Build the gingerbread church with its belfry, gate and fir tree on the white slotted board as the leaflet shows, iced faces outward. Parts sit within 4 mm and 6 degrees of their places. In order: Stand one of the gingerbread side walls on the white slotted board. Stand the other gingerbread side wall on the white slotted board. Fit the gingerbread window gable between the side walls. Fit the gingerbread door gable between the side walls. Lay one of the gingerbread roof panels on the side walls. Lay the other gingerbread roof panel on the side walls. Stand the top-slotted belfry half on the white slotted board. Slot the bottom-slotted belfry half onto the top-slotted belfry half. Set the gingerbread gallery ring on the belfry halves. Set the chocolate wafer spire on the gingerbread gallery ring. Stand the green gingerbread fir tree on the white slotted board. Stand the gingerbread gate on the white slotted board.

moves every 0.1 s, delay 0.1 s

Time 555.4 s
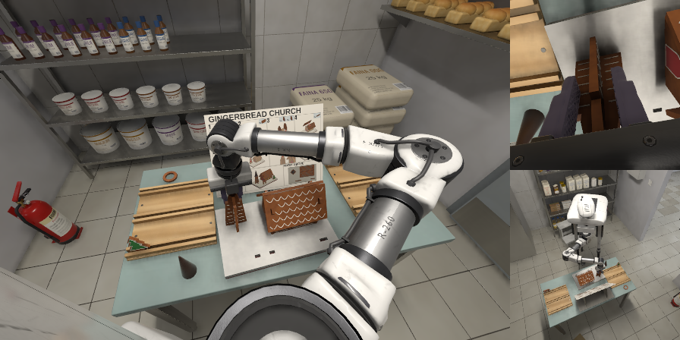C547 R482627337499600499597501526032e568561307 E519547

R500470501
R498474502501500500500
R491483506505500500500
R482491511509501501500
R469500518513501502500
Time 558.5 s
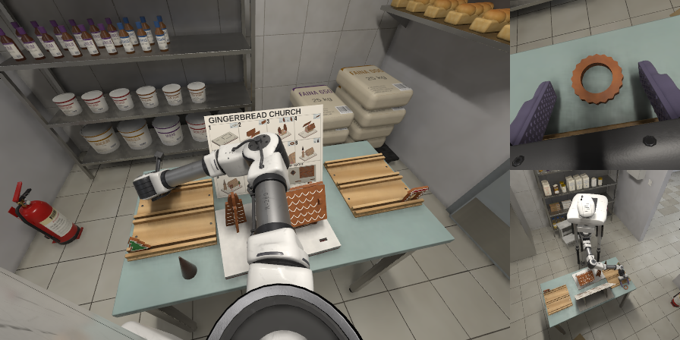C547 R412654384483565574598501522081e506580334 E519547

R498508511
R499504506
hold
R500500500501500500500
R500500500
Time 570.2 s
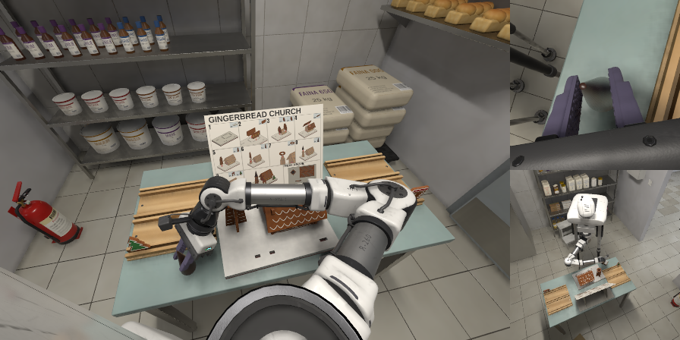C547 R450637295453580462437500578027e568589307 E519547

R517454521499505504500
R520456524499507505500
R522458526499509505500
R523460528499509504500
R524462530498509503500
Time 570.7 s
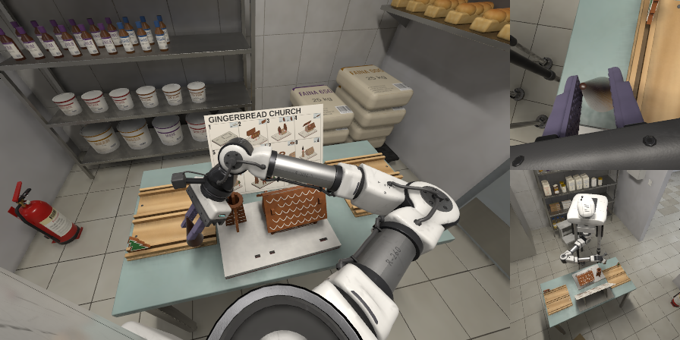C547 R459613306445576467445496584027e577582298 E519547

R527465531498509501500
R529468532499510500500
R530473533500511498500
R530479533500512496500
R524490527500512494500
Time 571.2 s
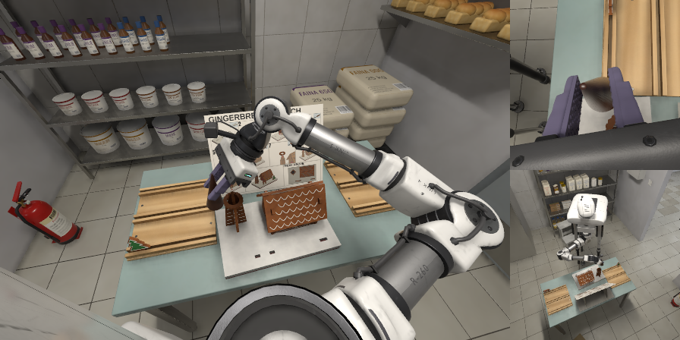C547 R475594324438576478463497593027e584574288 E519547

R516501518500510494500
R507512509
R503517504500502499500
R501513501
hold
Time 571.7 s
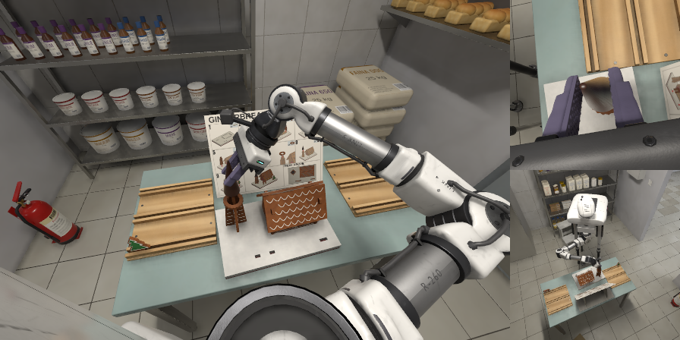C547 R481597331441579484474500596027e585572286 E519547

hold
hold
R499501500
R499503500500500499500
R499507499
R499509499
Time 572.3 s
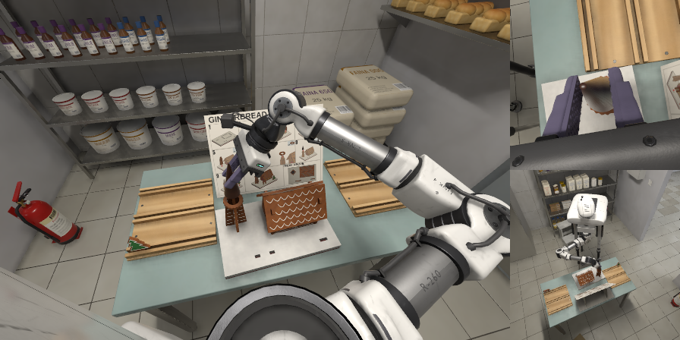C547 R481599331441580485474500597027e585573286 E519547

R500509500
R500508500
R500507500
R500507500
R500507500
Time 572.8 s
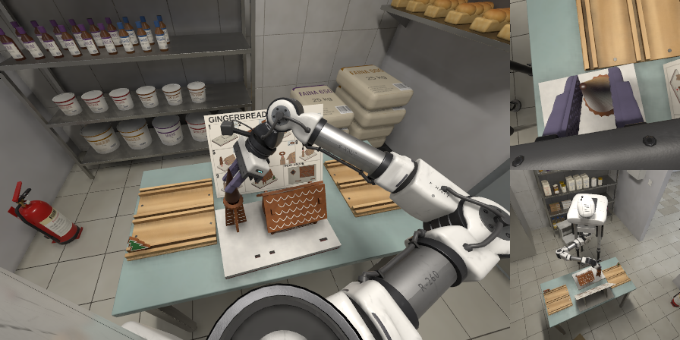C547 R481603331442580484474500597027e585575286 E519547

R500507500
R500507500
R500507500
hold
hold
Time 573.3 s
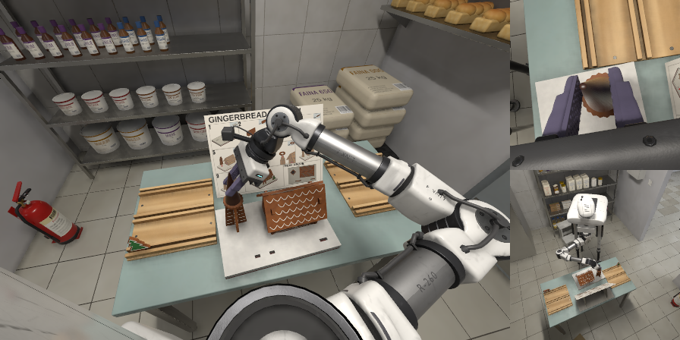C547 R481607331442580484474500597027e586577286 E519547

hold
R500500500500500500524
hold
hold
hold
hold
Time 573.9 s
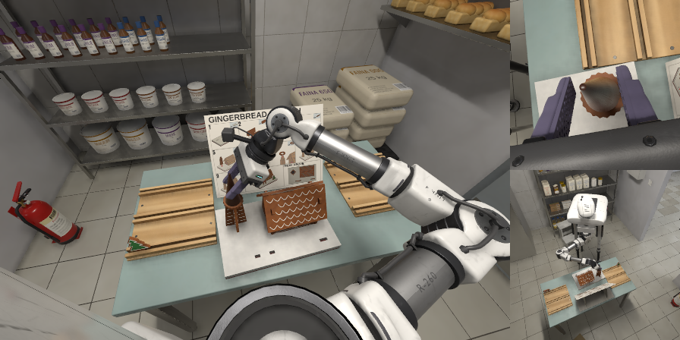C547 R481607331442580485474500597048e586577286 E519547

hold
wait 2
R508489502500500500492
R516478504
R520467505501501497500
R518463504502501493500
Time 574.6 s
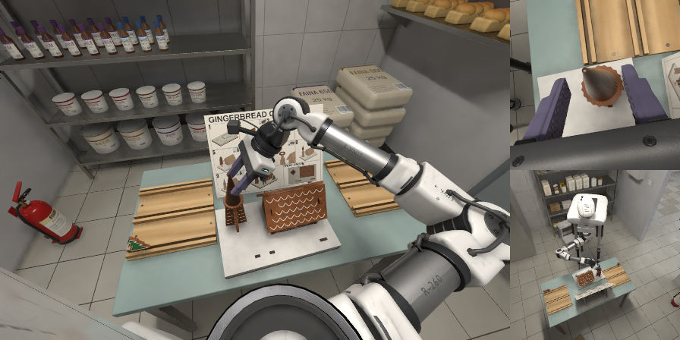C547 R486599332443581485475500597047e586573284 E519547

R508465501503501489500e495458503
R495472497503501488500e489456509
R479481492503501487500e483455515
R466490488502501488500
R456499486502501490500
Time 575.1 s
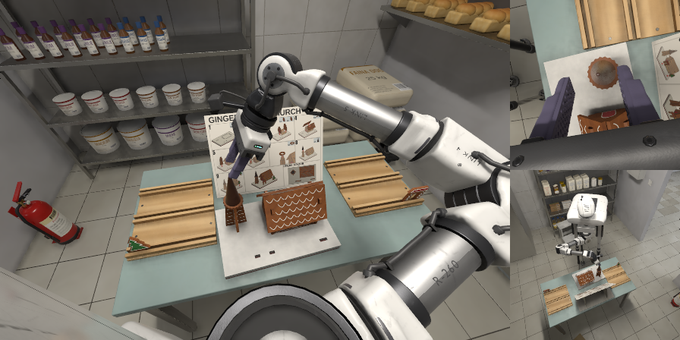C547 R483587330459591490476499597043e582556287 E519547

R452507485502502492500
R452514484502502494500e466483533
R452518484502501495500e464495537
R453522485501501496500e461505540
R453524486501501497500e459509539
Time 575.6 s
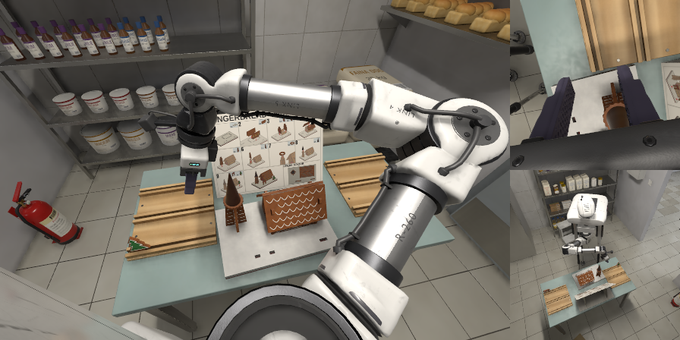C547 R458592322471596494478499598043e565543303 E519547

R454527487500501498500e458506534
R456529487
R457531488501500500500
R458533488
R460535489
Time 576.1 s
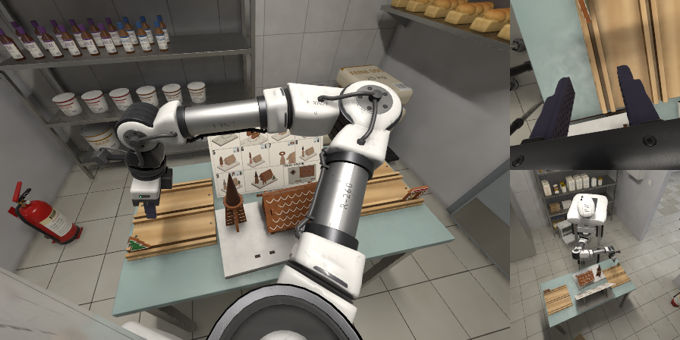C547 R435607315474596495479500598043e543545320 E519547

R463538489
R466541491
R470542492
R479537495
R488529498500500500500
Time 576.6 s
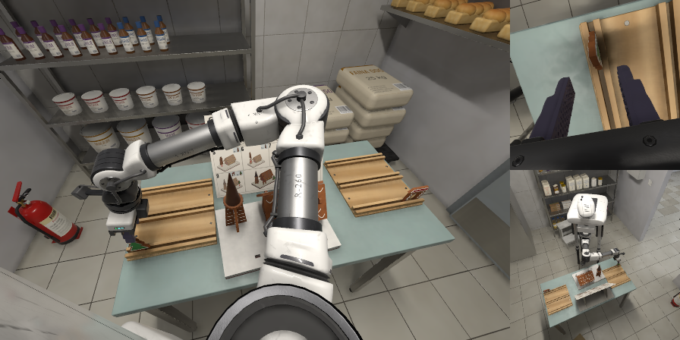C547 R417628309474596495479500598043e521551329 E519547

R495517500
R498506500
hold
hold
R498508500
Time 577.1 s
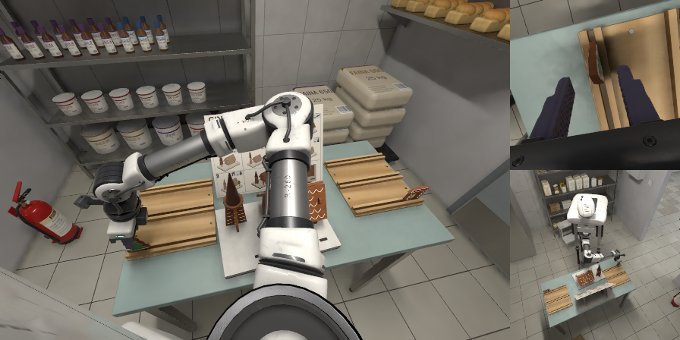C547 R415634309474596495479500598043e516554331 E519547

R496515499
R495519499
R495518500
R495516500500500501500
R496515499
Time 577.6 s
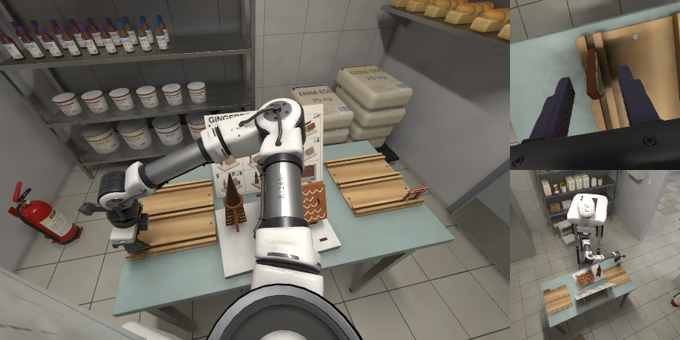C547 R413642309474596494479500598043e513558332 E519547

R497513499
R497511499
R498507500
hold
hold
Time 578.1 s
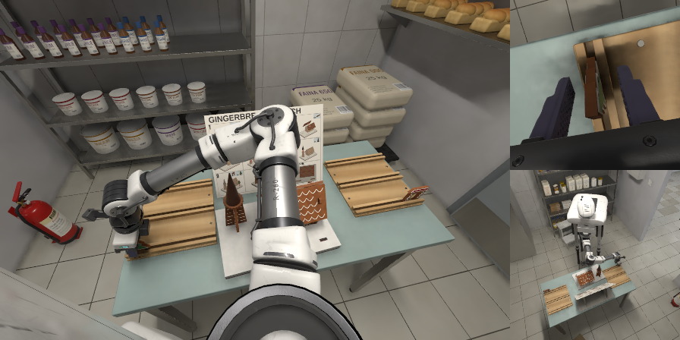C547 R411647309474596494479500598043e510562333 E519547

R500500500500500500465
R500500500
hold
hold
hold
hold
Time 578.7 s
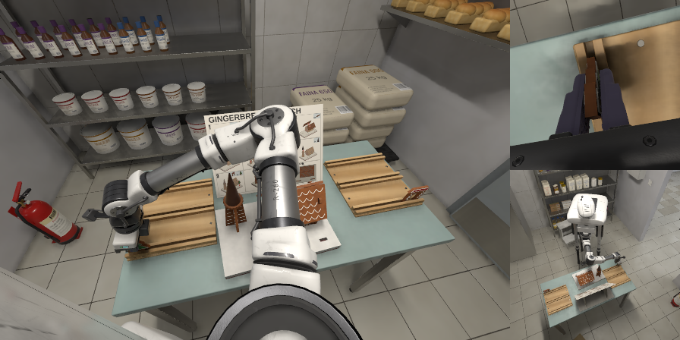C547 R411647308474596494479500598008e510562333 E519547

hold
hold
R500487500
R501474500500501500500
R506465501500504500500
R512464502500508500500
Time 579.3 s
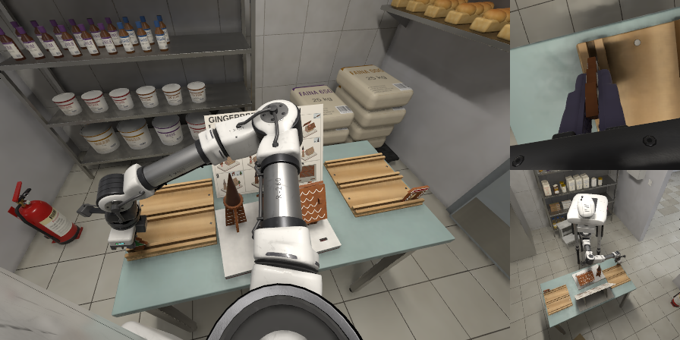C547 R411640308473596495480500598008e511559332 E519547

R519465503500514500500
R524467503499518500500
R526469503499519501500e533483489
R527471504499519501500e535496491
R530473505499519500500e534495489
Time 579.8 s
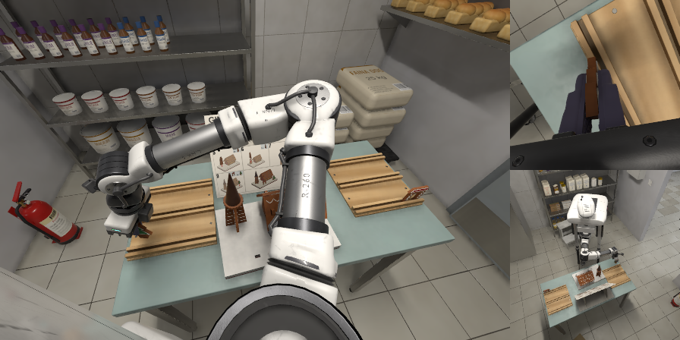C547 R423623310472596502508501600008e524548328 E519547

R532473505499519500500e535490485
R535473504499520500500e537499485
R537474504499520500500e538502483
R539475504499519500500e538496478
R540476504499519499500e537489474
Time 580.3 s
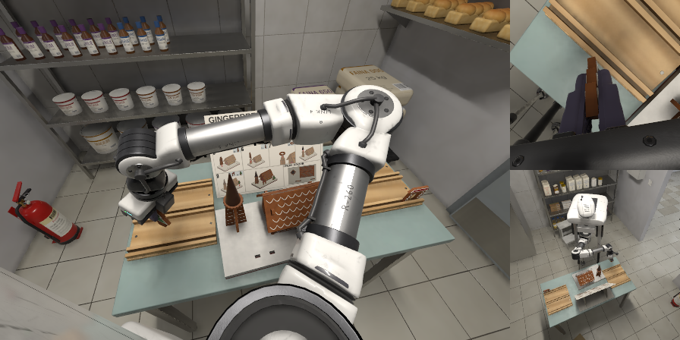C547 R441608313473596510543503590008e544546320 E519547

R541477504499519499500
R542479505499519500500
R543481505499520500500
R544482505499520500500
R544484504499519499500
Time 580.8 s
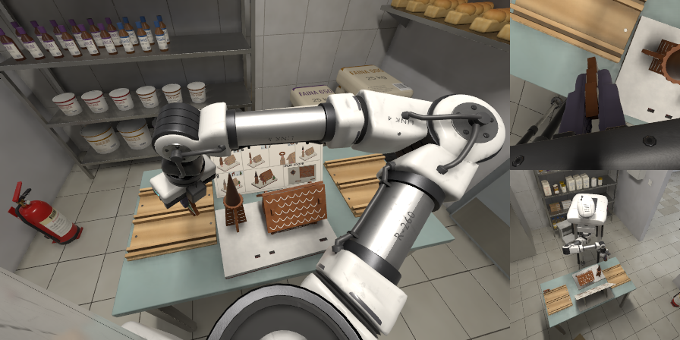C547 R462597315478596517571504570008e564542304 E519547

R544487504499519499500
R544489504499519499500
R544491504499520499500
R544494503500520500500e523507460
R544496503500519499500
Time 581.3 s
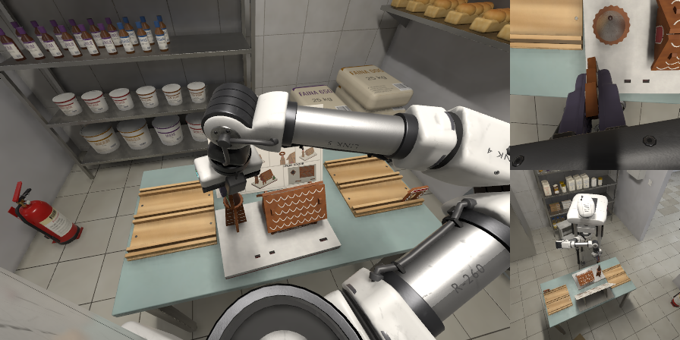C547 R486591317486596522591504541008e580542283 E519547

R543499503499519499500
R541501503499520499500
R540503502499520499500
R540505502499519499500
R538508502500519499500
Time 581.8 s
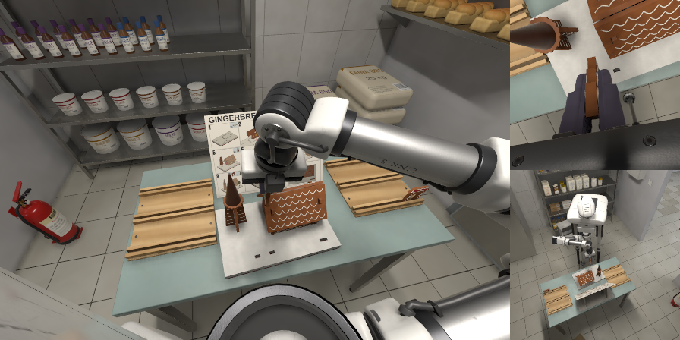C547 R508591319495597525600503507008e589545263 E519547

R537511502500520499500
R535513501500520499500
R534514501499520499500
R532516500500519499500
R531518500500519499500e502506482
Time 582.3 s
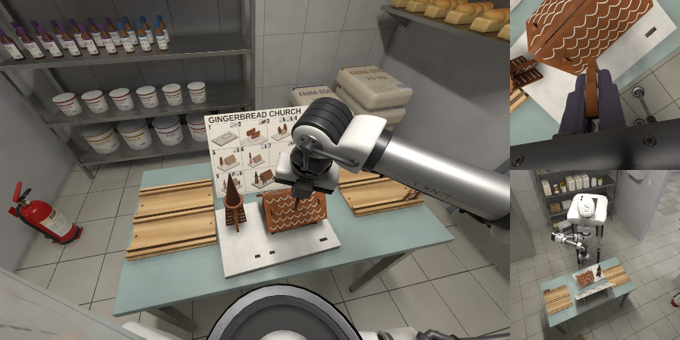C547 R528599320506597524595502468008e592547245 E519547

R528520500500519499500
R527521500500520499500
R525523499500520499500
R523524499500519499500
R521524499500519499500
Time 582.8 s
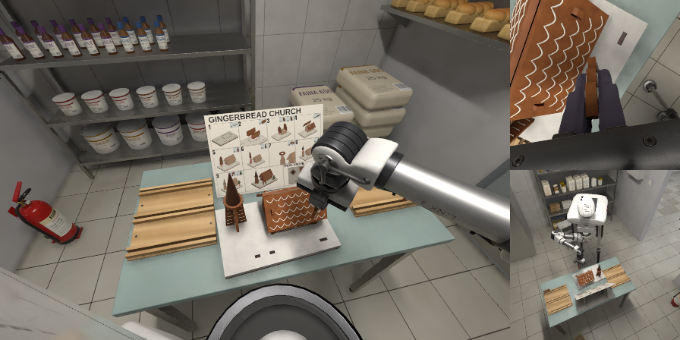C547 R542610320514597520578501437008e592549239 E519547

R519525499500520499500
R517525498500520499500
R515525498500519499500
R513525498500519499500
R512525498500519499500
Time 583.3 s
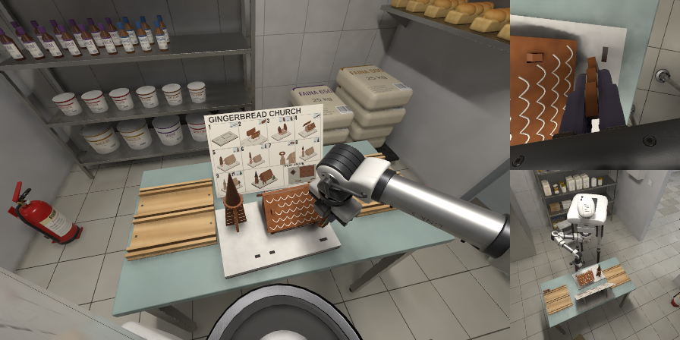C547 R550623319521597513551500414008e593551241 E519547

R511528498501519499500
R509531498501518499500
R506531499500513500500
R503528499500507500500
R501518499
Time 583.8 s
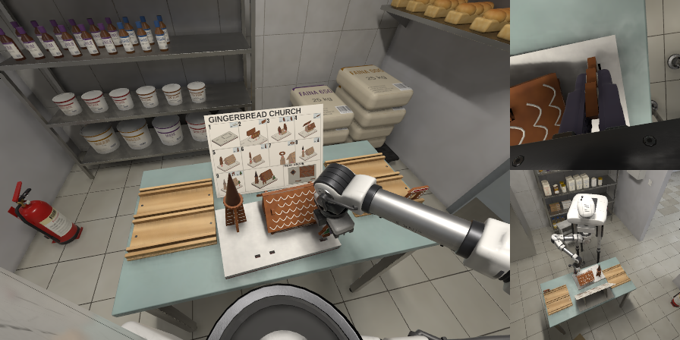C547 R555639318525597507526501404008e594558246 E519547

hold
hold
hold
R500501501
R499503502499500499500
R499505502
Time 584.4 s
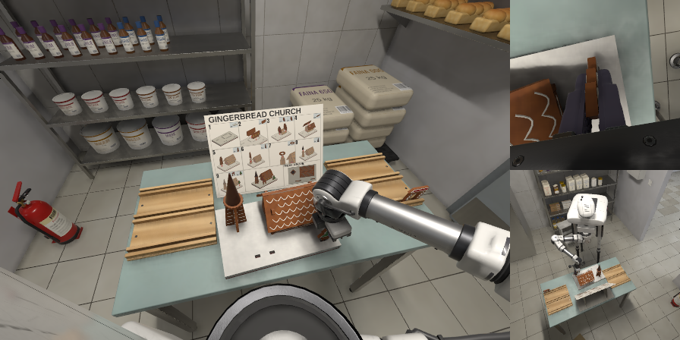C547 R555641318525597507526501404008e595559247 E519547

R500505501
R500505500
R500505500
R500506500
R500506500
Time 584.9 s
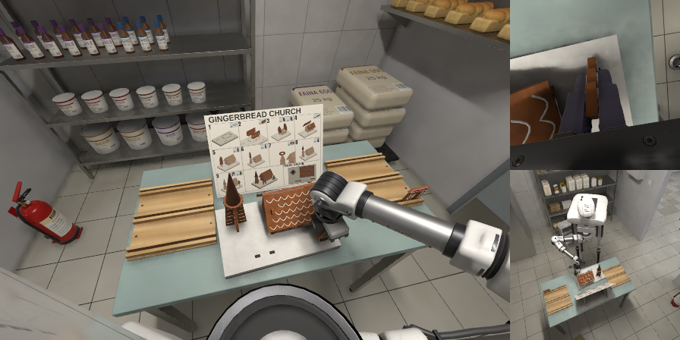C547 R554644319526596507526500404008e595561248 E519547

R500506500
R500505500
R500505500
R500505500
hold
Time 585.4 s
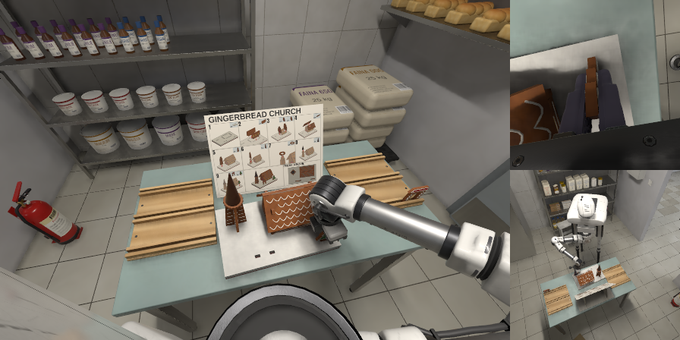C547 R554646319526596507526500404008e595562249 E519547

R500501500
hold
hold
R500500500500500500524
hold
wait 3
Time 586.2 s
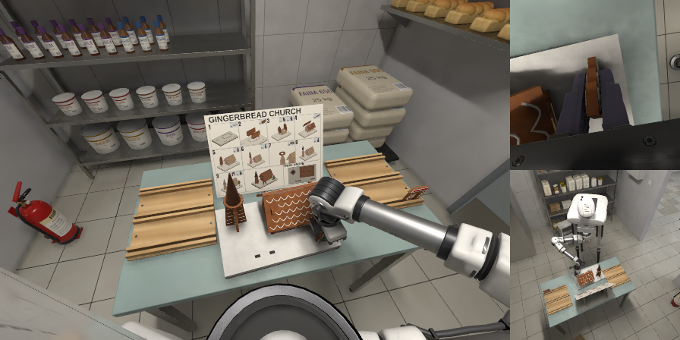C547 R554647319526596507526500404026e595563249 E519547

hold
hold
hold
R497488499500500500511
R494475499
R493469498
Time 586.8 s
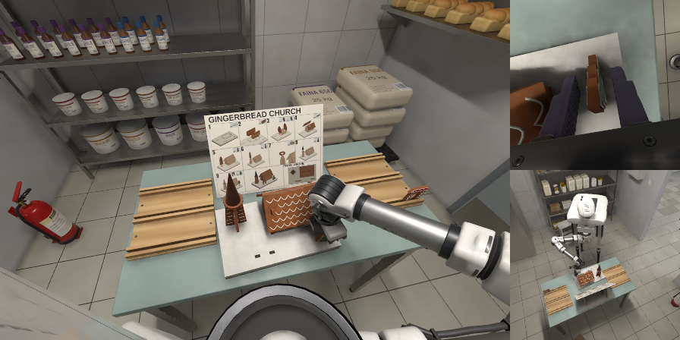C547 R553644319526596507526500403032e595562249 E519547

R497470499
R509473503
R522476508500500498500
R538481512500501493500
R548486516499501488500
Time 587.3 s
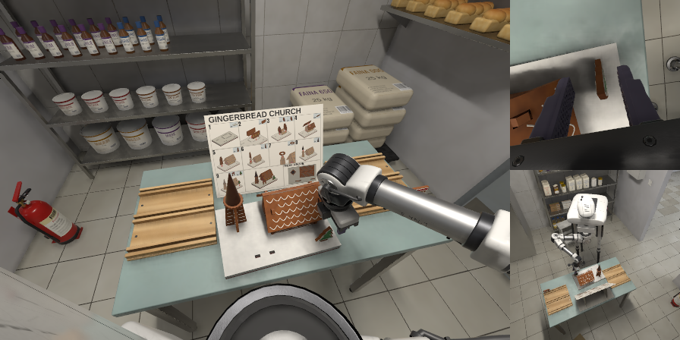C547 R558630320528596507526499403043e593553245 E519547

R553490518499501486500
R553493520500500486500
R553495521501500486500
R552497522501500487500
R552499523501500488500
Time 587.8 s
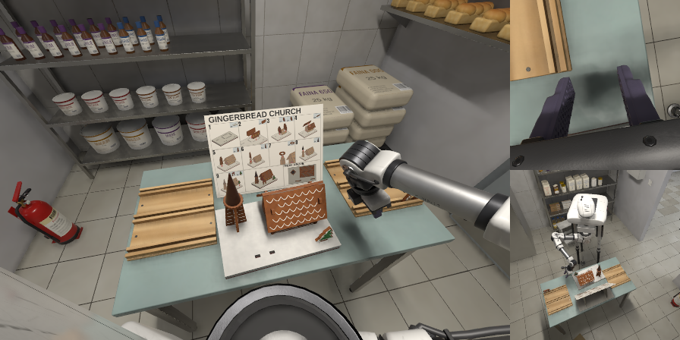C547 R586625331550587506524493403043e592548247 E519547

R551500524502500489500
R550502525503500489500
R549503526504500490500
R549504527505500490500
R548505528506500490500
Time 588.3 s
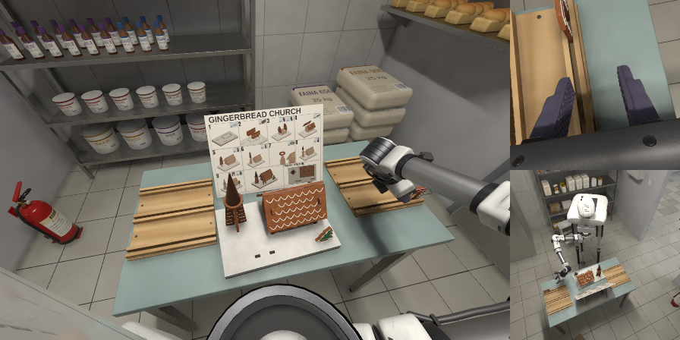C547 R612626344565576509522493403043e592550254 E519547

R544506527507500490500
R539507524508500491500
R529509517506500494500
R518511509
R508507504
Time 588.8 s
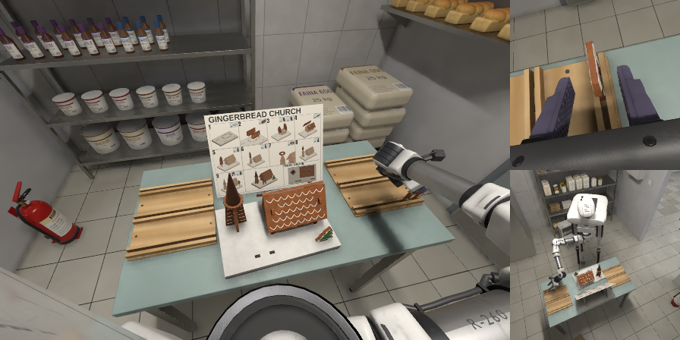C547 R632629355574565516520500402043e593558261 E519547

hold
hold
hold
hold
R505505501501500499500
R510509503
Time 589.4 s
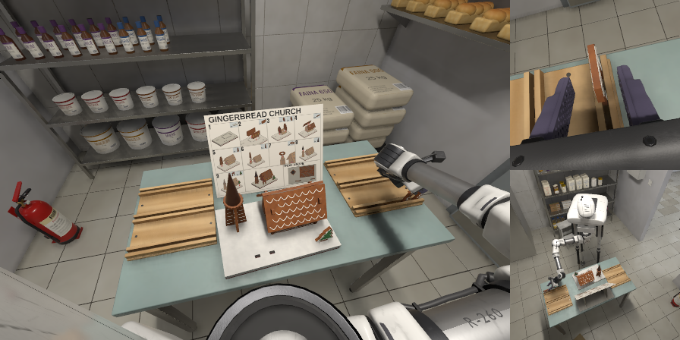C547 R634631356575564516521501402043e593560262 E519547

R512511503
R511510503
R510509502
R510508502
R509508502
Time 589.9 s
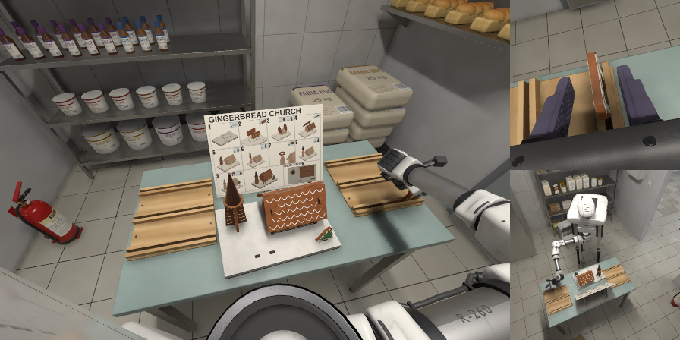C547 R639636357575564517521501402043e593564263 E519547

R507507502
R504504501
hold
hold
R500499500500499500465
hold
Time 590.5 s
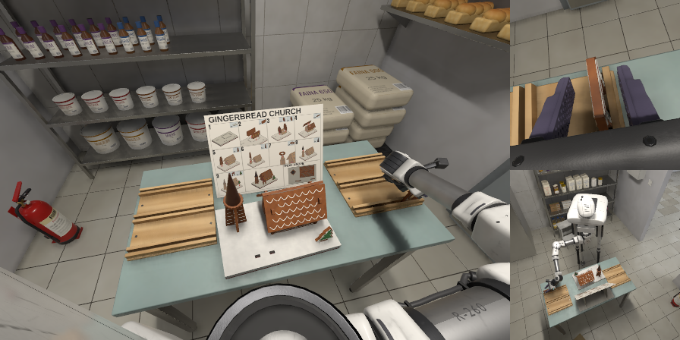C547 R641638358575564517521501402043e593566264 E519547

R500500500
hold
hold
hold
hold
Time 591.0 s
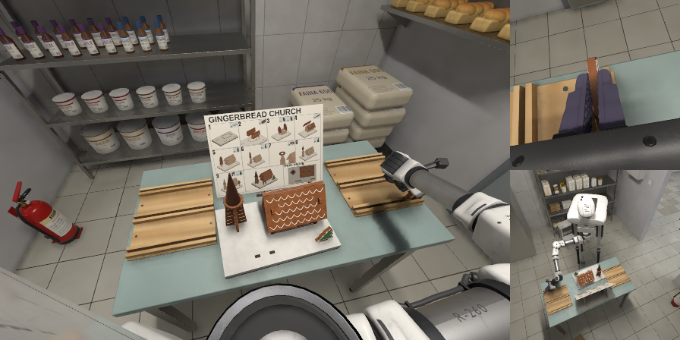C547 R641638358575564517522501402008e593566264 E519547

hold
R500487500
R499473500
R495464499500497500500
R490464498500492499500e498472485
R485467498499487498500e498471478
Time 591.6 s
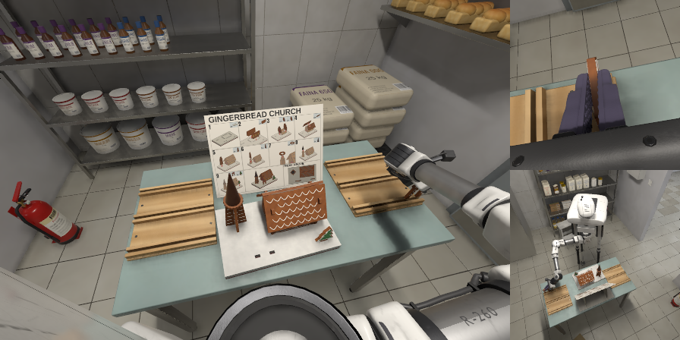C547 R640629357575564518523501403008e593561261 E519547

R481471497498483498500
R478476497497481498500
R477480497497481498500
R474481496498481498500e499492468
R472482495498480499500e500500464
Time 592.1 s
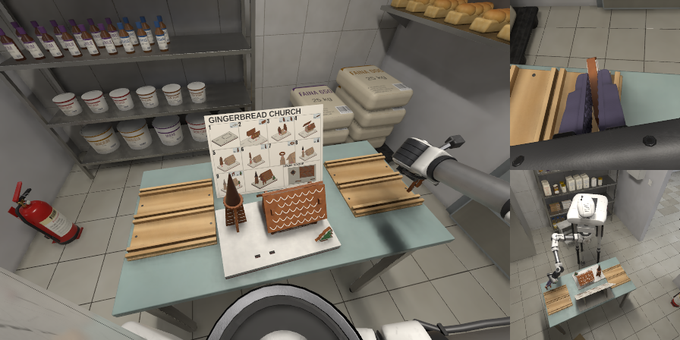C547 R630615356569562538550496414008e592548249 E519547

R471483494497480499500e500505465
R469484494497481499500e498501469
R467485493497481499500e496498471
R465486492497481499500e496501471
R464487491497480499500e495500471
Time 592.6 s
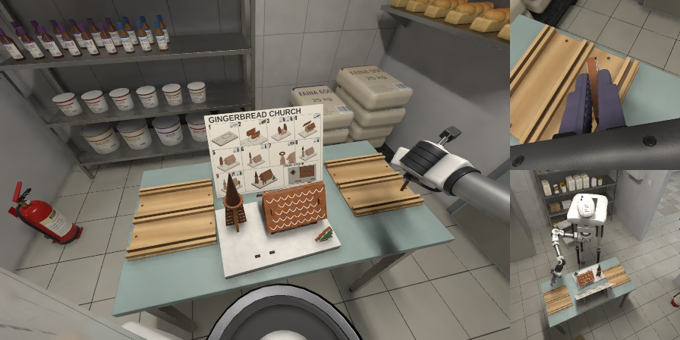C547 R614605352554563556577491437008e591547232 E519547

R463488491497480500500e495501474
R462489490497481500500e495503475
R461491490497481500500
R460493489497480500500
R460493489497480501500e493498481
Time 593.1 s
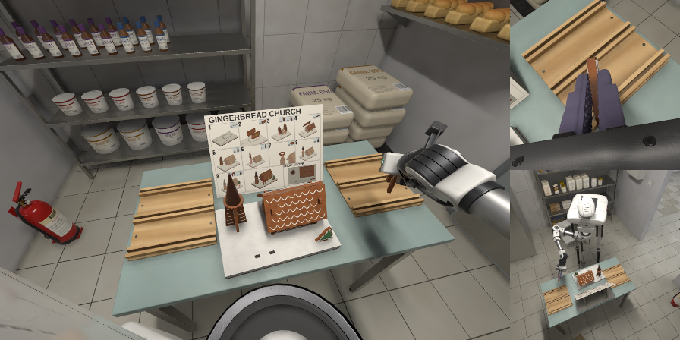C547 R595599347533565568594487467008e588548218 E519547

R460495488497481501500e497510482
R460496488497481501500e497509484
R459497487497480502500e495504487
R459498487497480502500e496505489
R460500486497481502500e499511491
